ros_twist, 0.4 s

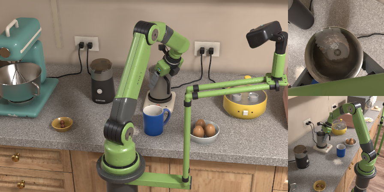R 449 -81 107, 30 36 -88, 78 -62 1, 88. Camera -1269 -299 1076, 85 14 -51, 15 -99 -2

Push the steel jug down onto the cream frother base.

twist: {linear: {x: 0.000, y: 0.000, z: 0.000}, angular: {x: 0.00, y: 0.00, z: 0.00}}
gripper: {position: 0.079}
